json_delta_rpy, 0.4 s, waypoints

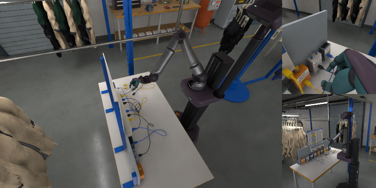R 581 -182 215, 57 11 -81, 24 -97 4, 12, tips 15 28 124, 15 67 126, 6 43 72, -10 41 65, -22 39 57. Base. Camera 792 602 1087, -23 -61 -76, -94 34 1

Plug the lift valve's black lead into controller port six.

{"arm": {"position": {"x": -88.1, "y": -122.2, "z": -113.4}, "rotation": {"roll": 2.5, "pitch": -1.4, "yaw": 20.2}, "thumb": {"thumb_x": -0.1, "thumb_y": 0.1, "thumb_z": 0.4}, "index": {"index_x": -0.1, "index_y": -0.2, "index_z": -0.4}, "middle": {"middle_x": -0.2, "middle_y": 0.1, "middle_z": 1.3}, "ring": {"ring_x": 0.0, "ring_y": 0.0, "ring_z": 0.7}, "little": {"little_x": 1.0, "little_y": 0.0, "little_z": 1.8}}, "base": {"forward": 0.1, "left": 0.1, "turn_left": 0.0}}
